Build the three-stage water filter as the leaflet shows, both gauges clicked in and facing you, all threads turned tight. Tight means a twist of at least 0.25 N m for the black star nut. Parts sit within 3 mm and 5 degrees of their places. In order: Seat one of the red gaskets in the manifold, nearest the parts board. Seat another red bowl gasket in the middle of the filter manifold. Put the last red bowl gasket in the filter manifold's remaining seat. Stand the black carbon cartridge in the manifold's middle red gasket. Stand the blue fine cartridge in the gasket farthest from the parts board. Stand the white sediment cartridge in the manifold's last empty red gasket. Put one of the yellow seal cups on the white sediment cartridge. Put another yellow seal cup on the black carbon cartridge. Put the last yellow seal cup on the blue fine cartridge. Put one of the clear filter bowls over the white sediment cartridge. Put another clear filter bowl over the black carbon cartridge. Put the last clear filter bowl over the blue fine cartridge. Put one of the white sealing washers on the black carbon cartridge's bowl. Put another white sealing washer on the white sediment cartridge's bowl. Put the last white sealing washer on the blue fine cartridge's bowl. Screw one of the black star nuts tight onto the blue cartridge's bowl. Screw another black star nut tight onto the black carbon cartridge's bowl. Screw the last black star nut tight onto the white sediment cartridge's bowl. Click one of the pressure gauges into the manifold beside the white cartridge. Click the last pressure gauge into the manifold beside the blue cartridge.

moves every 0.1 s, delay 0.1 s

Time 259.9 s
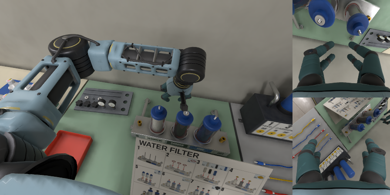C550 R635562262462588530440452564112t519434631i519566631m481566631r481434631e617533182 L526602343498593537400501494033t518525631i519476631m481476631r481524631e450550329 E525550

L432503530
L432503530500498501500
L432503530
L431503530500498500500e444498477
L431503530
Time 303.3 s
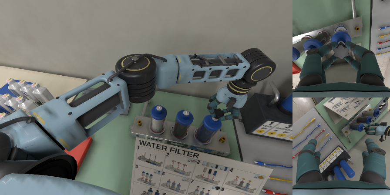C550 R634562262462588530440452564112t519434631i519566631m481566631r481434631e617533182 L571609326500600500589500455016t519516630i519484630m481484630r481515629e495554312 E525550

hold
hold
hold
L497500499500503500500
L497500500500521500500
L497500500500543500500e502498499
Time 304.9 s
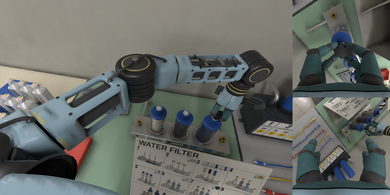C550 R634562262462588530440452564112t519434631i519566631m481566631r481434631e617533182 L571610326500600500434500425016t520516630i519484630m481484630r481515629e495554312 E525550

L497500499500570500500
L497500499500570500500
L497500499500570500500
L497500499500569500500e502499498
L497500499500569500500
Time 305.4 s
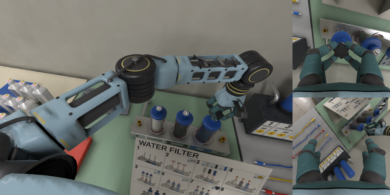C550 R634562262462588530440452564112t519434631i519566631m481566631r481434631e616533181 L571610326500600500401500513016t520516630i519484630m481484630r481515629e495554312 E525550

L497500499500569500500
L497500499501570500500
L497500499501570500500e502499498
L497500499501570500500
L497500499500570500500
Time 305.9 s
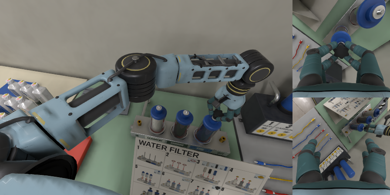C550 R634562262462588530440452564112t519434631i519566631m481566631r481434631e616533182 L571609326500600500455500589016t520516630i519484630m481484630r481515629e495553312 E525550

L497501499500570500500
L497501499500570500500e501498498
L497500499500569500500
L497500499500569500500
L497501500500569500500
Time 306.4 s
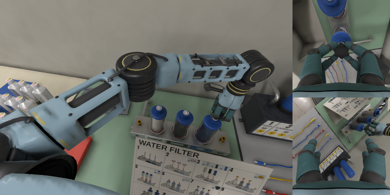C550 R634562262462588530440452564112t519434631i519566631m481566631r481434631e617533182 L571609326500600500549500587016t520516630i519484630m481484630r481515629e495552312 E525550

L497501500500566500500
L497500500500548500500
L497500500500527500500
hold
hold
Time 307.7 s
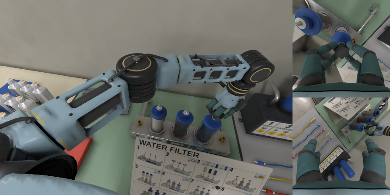C550 R634561262462588530440452564112t519434631i519566631m481566631r481434631e617533182 L571610326500600500594500534025t519521631i519480630m481481630r481520630e495553312 E525550

L498500499t500502500i500497500m500496500r500504500
Lm500499500r500500501
L498499499500488499500t500499500i500501500m500501500r500499500
L498499499500467499500t500499500r500498500e500497500
L498499499500447500500
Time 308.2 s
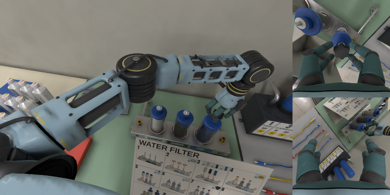C550 R634561262462588530440452564112t519434631i519566631m481566631r481434631e617533182 L571610326500600500593500536037t519526631i519473631m481473631r481527631e495553312 E525550

L498499499500435500500m500501500r500499500
L498500499500430500500
L498500499500429500500
L498499499500428500500e504500498
L498499499500428500500
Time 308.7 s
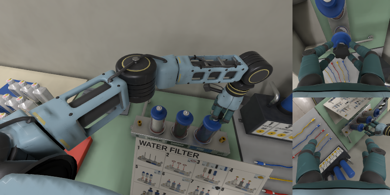C550 R634562262462588530440452564112t519434631i519566631m481566631r481434631e617533182 L571610326500600500544500590036t519526631i519474631m481474631r481526631e495554312 E525550

L498499499500428500500
L498500499500428500500e503499498
L498500499500428500500
L498499500500429500500
L498499500500429500500
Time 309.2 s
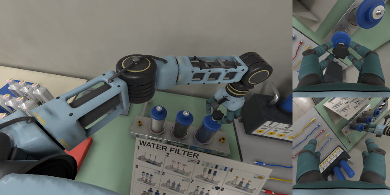C550 R634562262462588530440452564112t519434631i519566631m481566631r481434631e617533181 L571611326500600500439500579036t519526631i519474631m481474631r481525631e495554312 E525550

L498499500500429500500
L498499499500428500500e501499498
L498499499500428500500
L498499499500428500500
L498499499500428500500
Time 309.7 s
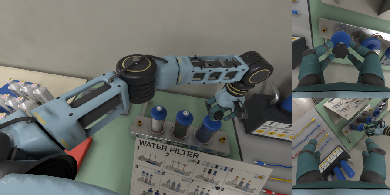C550 R634562262462588530440452564112t519434631i519566631m481566631r481434631e617533182 L571610326500600500400500491036t519526631i519474631m481474631r481525631e495554312 E525550

L498500499500428500500e502500498
L498500499500428499500
L498500499500428499500
L498500500500428500500
L498499500500429500500e504500498
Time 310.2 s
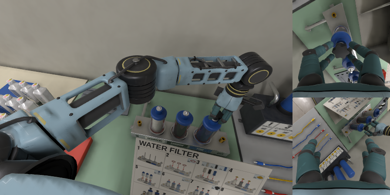C550 R634563262462588530440452564112t519434631i519566631m481566631r481434631e617533181 L571611326500600500446500416036t519526631i519474631m481474631r481525631e495555312 E525550

L499499499500429500500
L499499499501428500500
L498499499501428500500
L498499499500440500500e501498499
L498499499500462500500
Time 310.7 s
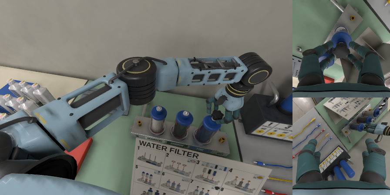C550 R634563262462588530440452564112t519434631i519566631m481566631r481434631e617533181 L571611326500600500551500414036t519526631i519474631m481474631r481525631e495555312 E525550

L498499500500482500500
hold
Lt500488500i500511500m500512500r500489500
hold
Lt500497500i500503500m500503500r500497500
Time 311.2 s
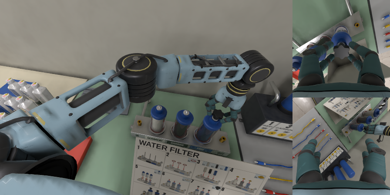C550 R634561262462588530440452564112t519434631i519566631m481566631r481434631e617533182 L571610326500600500576500435032t519524631i519476631m481476631r481524631e495553312 E525550

Lt500495498i500507498m500507498r500492498
Lt500491496i500512495m500513495r500487495
Li500513495m500514494r500486494
L497499499500512500500m500513495r500487495
L498499499500533500500
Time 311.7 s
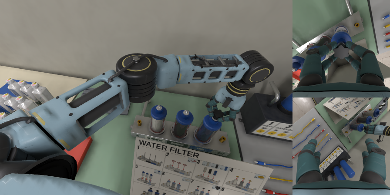C550 R634561262462588530440452564112t519434631i519566631m481566631r481434631e617533182 L571610326500600500576500435019t519518631i519483630m481483631r481517631e495553312 E525550

L498499499500553500500
L498499499500565499500
L498499499500570499500t499491497i500513496m500513495r500486495
L498499499500572500500t499490496i500515494m500515494r500484493e500498498
Re501499501 L498499499500572500500t499489496i500516494m500517493r500483493
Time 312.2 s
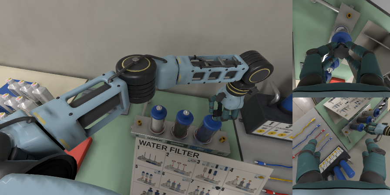C550 R634561262462588530440452564112t519434631i519566631m481566631r481434631e617533182 L571610326500600500510500401018t520517630i519483630m481483630r481516631e495554312 E525550

L497498499500572500500
L497498499500572500500
L497498499500572500500
L497498499500572500500
L497498499500572500500
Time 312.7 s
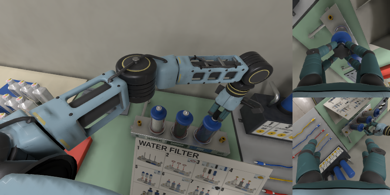C550 R634562262462588530440452564112t519434631i519566631m481566631r481434631e616533181 L571611326500600500421500438017t519517630i519483630m481484630r481516630e495554312 E525550

L497498499500572500500e503498498
L497498499500572500500
L497498499500572500500
L497498499500571500500
L497498499500571500500
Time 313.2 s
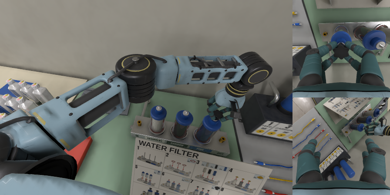C550 R634562262462588530440452564112t519434631i519566631m481566631r481434631e616533181 L571611326500600500406500534017t519516630i519483630m481483630r481515630e494554312 E525550

L497498499500572500500e505499497
L497498499500572500500
L497498499500572500500
L497498499500572500500
L497498499501572500500e502496498
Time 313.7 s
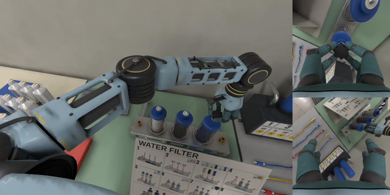C550 R634563262462588530440452564112t519434631i519566631m481566631r481434631e616533181 L571611326500600499468501595017t519516630i519483630m481483630r481515630e494554312 E525550

L497498499501572500500
L497498499501572500500
L497498499500571500500
L497498500500571500500
L497498500500560500500
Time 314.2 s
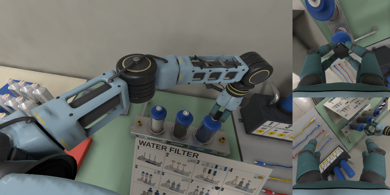C550 R634562262462588530440452564112t519434631i519566631m481566631r481434631e616533181 L571611326500600500571500571017t519516630i519483630m481484630r481516630e495553312 E525550

L497498500500539499500
hold
hold
hold
hold
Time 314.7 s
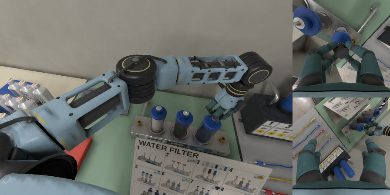C550 R634562262462588530440452564112t519434631i519566631m481566631r481434631e616533181 L571611326500600500594500534017t519516630i519483630m481484630r481516630e495554312 E525550

hold
Lt499494498i500510496m500511496r500490496
Lt499503500i500500499m500500499r500501499
Lt499508501i500492501m500492501r500509501
Lt499509501i500491501m500491501r500509501
Lt499508501i500491501m500490501r500509501
L498499499t500504500i500495500m500492500r500506500
Lt500501500i500499500m500498500r500502500
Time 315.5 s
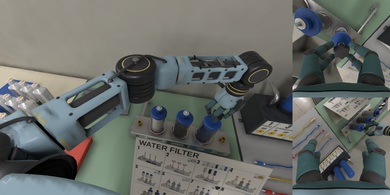C550 R634562262462588530440452564112t519434631i519566631m481566631r481434631e617533182 L571610326500600500594500534034t518526631i519476631m481476631r481524631e495554312 E525550

L498499499500496500500t500499500
L498499499500477500500m500502500r500499500e504498498
L498499499500456500500
L498499499500439500500
L498500499500432500500e504500498
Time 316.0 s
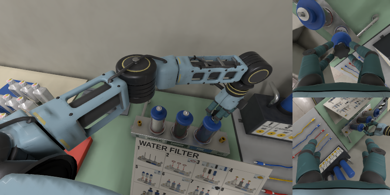C550 R634563262462588530440452564112t519434631i519566631m481566631r481434631e617533181 L571611326500600500581500559035t518526631i519474631m481474631r481526631e495554312 E525550

L498500499500429500500
L498500499500429500500
L498499499500428500500e502498499
Re502505502 L498499499500428500500
L498499500500428500500
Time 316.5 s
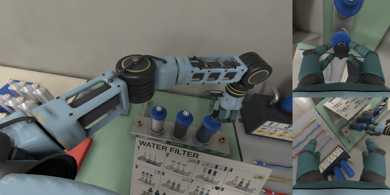C550 R634562262462588530440452564112t519434631i519566631m481566631r481434631e617533181 L571610326500600500495500600035t518526631i519474631m481474631r481526631e495554312 E525550

L499498500500428500500
L498499499500429500500
L498499499500429500500
L498499499500428500500
L498500500500428500500
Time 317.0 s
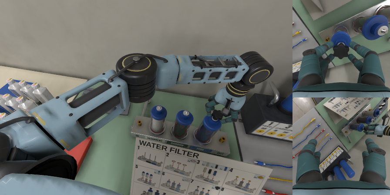C550 R634562262462588530440452564112t519434631i519566631m481566631r481434631e617534182 L571610326500600500413500549035t518526631i519474631m481474631r481526631e495553312 E525550

L498500500500428500500e501500498
L498500499500428500500
L498499499500428499500
L498498499500428499500
L498499500500429500500
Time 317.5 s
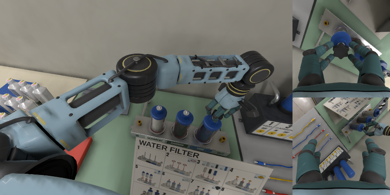C550 R634562262462588530440452564112t519434631i519566631m481566631r481434631e617534182 L571610326500600500408500461035t518526631i519474631m481474631r481526631e495553312 E525550

L498499499500429500500e501498498
L498500499500428500500
L498499499500428500500
L498499499500428500500
L498499499500428500500
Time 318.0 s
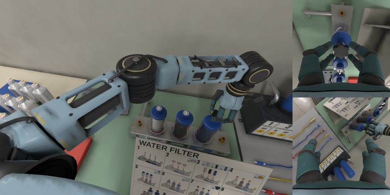C550 R634562262462588530440452564112t519434631i519566631m481566631r481434631e617534182 L571610326500600500493500400035t518526631i519474631m481474631r481526631e495554312 E525550

L498500499500428500500e501499499
Re501500502 L498500499501432500500
L498499500501451500500
L498498500500472500500
hold
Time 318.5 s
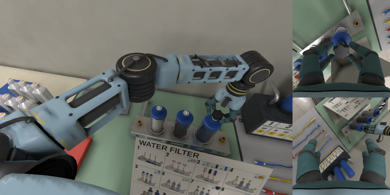C550 R634562262462588530440452564112t519434631i519566631m481566631r481434631e617533182 L571610326500600500573500432035t518526631i519474631m481474631r481526631e495553312 E525550

L498500499t500494500i500505500m500506500r500494500
Lt500497500i500502500m500502500r500498500
Lt500494498i500508498m500509498r500491498
Lt500491497i500514496m500514496r500486496
Lt500486495i500520493m500520493r500480493
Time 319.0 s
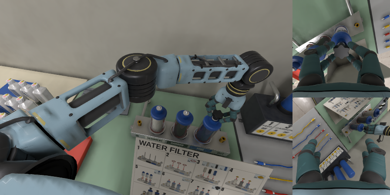C550 R634562262462588530440452564112t519434631i519566631m481566631r481434631e617533182 L571610326500600499577500436026t518522631i519479630m481480630r481521630e495553312 E525550

Lt500492498i500511497m500511497r500489497
L498498499500504500500t500493498i500510497r500490497
L498498499500523500500m500509497
L498499499500544500500
L498499499500561499500
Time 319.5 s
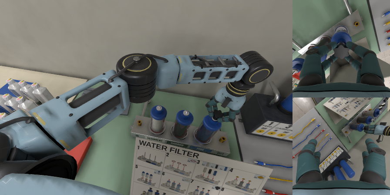C550 R634562262462588530440452564112t519434631i519566631m481566631r481434631e617533181 L571610326500600499568500427020t519519630i519483630m481483630r481517630e495553312 E525550

L498499499500568499500t499493498i500511496m500510496r500489496
L498499499500571499500t499492497i500513495m500512495r500488495
L498499499500572500500t499490497i500515494m500514494r500486494
L497498499500572500500i500516494m500515494r500485494
L497498499500572500500e500496499
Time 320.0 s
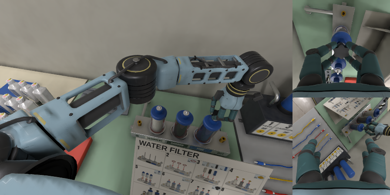C550 R634562262462588530440452564112t519434631i519566631m481566631r481434631e617533181 L571610326500600500480500402019t519518630i519483630m481484630r481516630e495554312 E525550

L497498499500572499500
L497498499500572499500
L497498499500572500500
L497498499500572500500
L497498499500572500500e505499497
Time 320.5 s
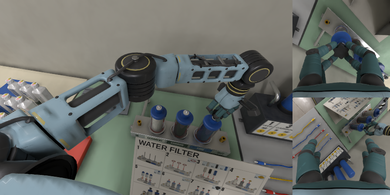C550 R634561262462588530440452564112t519434631i519566631m481566631r481434631e616533181 L571610326500600500407500464019t519517630i519483630m481484630r481516630e494553312 E525550

L497498499500572500500
L497498499500572500500
L497498499500572500500
L497498499500572500500e504499497
L497498499500572500500
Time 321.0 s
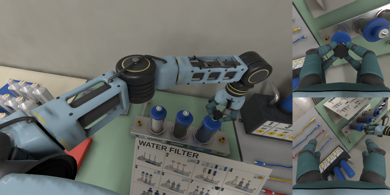C550 R634562262462588530440452564112t519434631i519566631m481566631r481434631e616533181 L571611326500600500420500560019t519517630i519483630m481483630r481516630e494554312 E525550

L497498499500572500500
L497498499500571500500e502497497
L497498499500571500500
L497498499500571499500
L497498499500572499500
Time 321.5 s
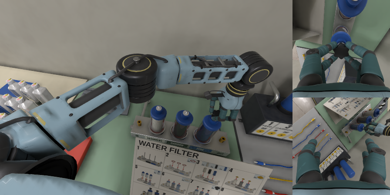C550 R634562262462588530440452564112t519434631i519566631m481566631r481434631e616533181 L571611326500600499508501600018t519517630i519483630m481484630r481516630e495553312 E525550

L497498499500572499500
L497498499501572500500e501497498
L497498499501568500500
L497498500501550500500
hold
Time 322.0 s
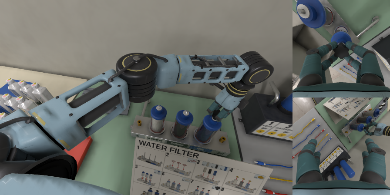C550 R634562262462588530440452564112t519434631i519566631m481566631r481434631e616533181 L571610325500600500587500549018t519518630i519483630m481484630r481516630e495553312 E525550

hold
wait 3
Lt500492497i500513495m500513495r500488495
Lt500498499i500505498m500504498r500496498
Lt500505501i500495501m500494501r500506501
Lt499508501i500491501m500491501r500509501
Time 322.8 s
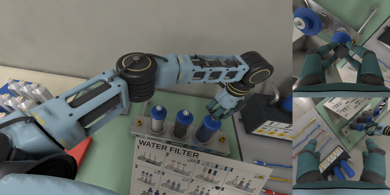C550 R634562262462588530440452564112t519434631i519566631m481566631r481434631e616533182 L571610326500600500594500534019t519518630i519483630m481484630r481517630e495553312 E525550

Lt499508501i500491501m500490501r500509501
Lt499506501i500493501m500491501r500508501
L498499499t500502501i500497501m500496501r500504501
Lt500499500m500500501r500501500
L498499498500488500500i500501500m500501500r500499500
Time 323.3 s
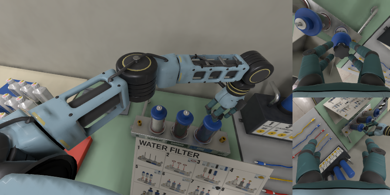C550 R634562262462588530440452564112t519434631i519566631m481566631r481434631e617533182 L571610326500600500594500534037t518527632i519474631m481473631r481527631e495553312 E525550

L498499499500467500500
L498500499500447500500m500501500
L498500499500435500500e501499498
L498500499500430500500
L498499500500429500500
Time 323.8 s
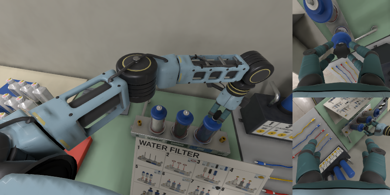C550 R634561262462588530440452564112t519434631i519566631m481566631r481434631e617533182 L571610326500600500561500579035t518526631i519474631m481474631r481526631e495553312 E525550

L498499500500428500500
L498499499500428500500
L498499499500428500500e501500498
L498499499500428500500
L498499499500428500500
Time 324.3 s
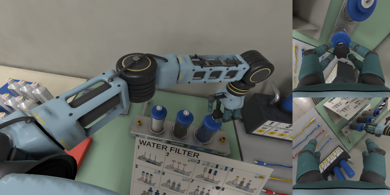C550 R634561262462588530440452564112t519434631i519566631m481566631r481434631e617533182 L571610326500600500475500597035t518526631i519474631m481474631r481526631e495553312 E525550

L498500499500428500500
L498499499500428500500e500498499
L498499500500429500500
L498499500500429500500
L498499500500428500500
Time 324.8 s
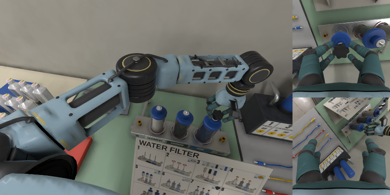C550 R634562262462588530440452564112t519434631i519566631m481566631r481434631e617533182 L571610326500600500405500530035t518526631i519474631m481474631r481526631e495553312 E525550

L498499499500428500500
L498499499501428500500
L498499499501428500500e503500498
Re501501501 L498500499500428500500
L498500499500429500500e503498498
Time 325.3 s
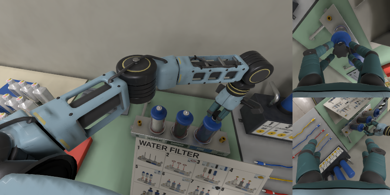C550 R634562262462588530440452564112t519434631i519566631m481566631r481434631e617533182 L571610326500600500423500436035t518526631i519474631m481474631r481526631e495554312 E525550

L498500499500429500500
L498499500501428500500
L498499499500428500500
L498499499500428500500
L498499499500428500500e500498499
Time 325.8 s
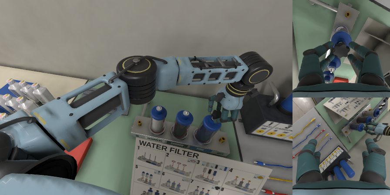C550 R634562262462588530440452564112t519434631i519566631m481566631r481434631e617533181 L571611326499600500523500403035t518526631i519474631m481474631r481526631e495554312 E525550

L498499499501440500500
L498499499501462500500
hold
hold
Lt500488500i500511500m500512500r500488500
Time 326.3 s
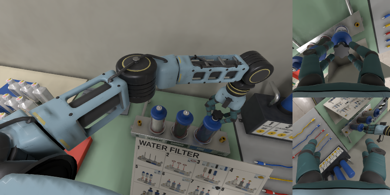C550 R634562262462588530440452564112t519434631i519566631m481566631r481434631e617533182 L571610326500600500576500435035t518526631i519475631m481474631r481526631e495553312 E525550

Lt500497499i500506499m500506499r500495499
Lt500493498i500511497m500512497r500489497
Lt500491496i500515494m500514494r500486494
L498499499500512499500t500493498i500510496m500509496r500491497
L498499499500534499500t500491498i500512496m500511496r500490497
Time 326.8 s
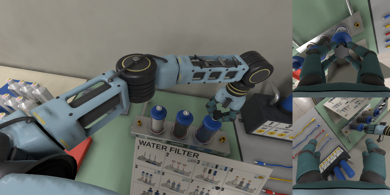C550 R634562262462588530440452564112t519434631i519566631m481566631r481434631e617533181 L571610326500600500576500435022t519520630i519482630m481484630r481517630e495553312 E525550

L498499499500554500500
L498499499500567500500
L498499499500571500500t500491497i500513496m500512496r500489496
L498499499500573500500t499490497i500515495m500514495r500487495e501497498
L498499499500573500500t499489496i500517493m500516493r500485494
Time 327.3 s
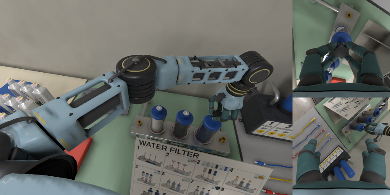C550 R634562262462588530440452564112t519434631i519566631m481566631r481434631e617533181 L571610326500600500509500400020t519519630i519482630m481484630r481516630e495554312 E525550

L498498499500573500500
L498498499500573500500
L498498499500573500500
L497498499500573500500
L497498498500573500500e501498499
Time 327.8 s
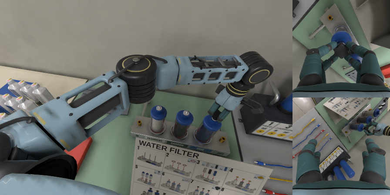C550 R634562262462588530440452564112t519434631i519566631m481566631r481434631e617533181 L571611326500600500420500441019t519518630i519483630m481484630r481515629e495554312 E525550

L497498498500574500500
L497498498500574500500
L497498499500574500500
L497498499500573500500e503499497
L497498499500573500500
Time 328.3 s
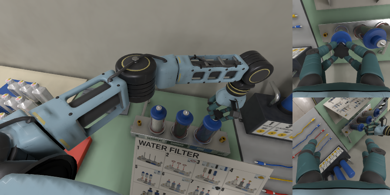C550 R634562262462588530440452564112t519434631i519566631m481566631r481434631e616533181 L571610326500600500408500538019t519518630i519483630m481484630r481515629e494553312 E525550

L497498499500573500500
L497498499500573500500e504497497
L496498499500573500500
L496498499500573500500
L496498499500574500500
